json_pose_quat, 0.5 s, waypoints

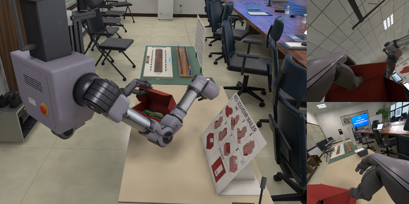R 658 -183 978, -6 76 -64, 100 8 0, 49, tips 15 16 124, 23 80 125, 5 81 125, -14 81 122, -35 81 109. L 553 15 986, 66 -73 -20, -17 12 -98, 1, tips 18 -41 123, 21 -58 127, 5 -54 126, -11 -51 122, -29 -50 110. Base. Camera -505 -918 1664, 67 57 -47, 65 -76 1
{"right": {"position": [0.658, -0.183, 0.978], "rotation": [0.310, -0.616, -0.665, -0.287], "gripper": 0.049, "thumb": [0.015, 0.016, 0.124], "index": [0.023, 0.080, 0.125], "middle": [0.005, 0.081, 0.125], "ring": [-0.014, 0.081, 0.122], "little": [-0.035, 0.081, 0.109]}, "left": {"position": [0.553, 0.015, 0.986], "rotation": [0.215, -0.294, 0.717, -0.594], "gripper": 0.001, "thumb": [0.018, -0.041, 0.123], "index": [0.021, -0.058, 0.127], "middle": [0.005, -0.054, 0.126], "ring": [-0.011, -0.051, 0.122], "little": [-0.029, -0.050, 0.110]}, "base": [0.000, 0.000, 0.000]}

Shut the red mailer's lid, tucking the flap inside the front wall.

{"right": {"rotation": [0.312, -0.616, -0.665, -0.284], "gripper": 0.052, "thumb": [0.015, 0.013, 0.124], "index": [0.024, 0.081, 0.126], "ring": [-0.014, 0.080, 0.122]}, "left": {"position": [0.553, 0.015, 0.985], "rotation": [0.211, -0.296, 0.720, -0.590], "gripper": 0.031, "thumb": [0.016, -0.023, 0.124], "index": [0.023, -0.071, 0.125], "middle": [0.005, -0.071, 0.125], "ring": [-0.013, -0.073, 0.121], "little": [-0.033, -0.070, 0.109]}}
